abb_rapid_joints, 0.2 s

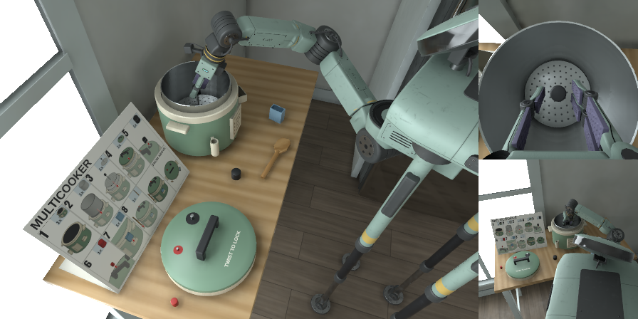R joints 26 108 -67 91 -88 93 42, 770 231 200, 39 18 -90, 44 -90 1, 47. Torso joints 618. Base. Camera 101 776 911, 41 -46 -79, -74 -67 0
MoveAbsJ [26.3,108.3,-67.3,91.4,-88.1,93.1,42.4], vmax, fine, tool0;
g_MoveTo 46.9;
Set_torso [618.3];
Set_base [0.0,0.0,0.0];

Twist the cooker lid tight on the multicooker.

MoveAbsJ [27.1,111.1,-64.4,90.5,-85.2,95.7,42.1], vmax, fine, tool0;
g_MoveTo 51.5;
Set_base [-0.1,0.2,0.0];
